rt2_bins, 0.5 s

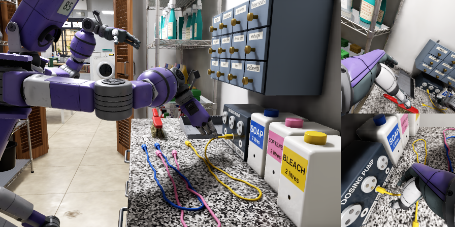R 695 -233 82, 64 26 -72, -3 -93 -36, 30, tips 15 16 124, 15 78 125, 6 44 74, -10 40 66. L 499 277 388, 27 -82 -51, -95 -30 -2, 96, tips 15 12 123, 21 -106 124, 4 -106 125, -13 -107 122. Base. Camera 246 -1057 338, 33 92 -21, 94 -33 2

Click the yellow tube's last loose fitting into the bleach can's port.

0 117 137 131 111 119 196 176 128 128 128 128 128 128 128 128 128 128 128 128 128 128 128 128 128 128 0 128 128 128 128 128 128 128 128 128 128 128 128 128 128 128
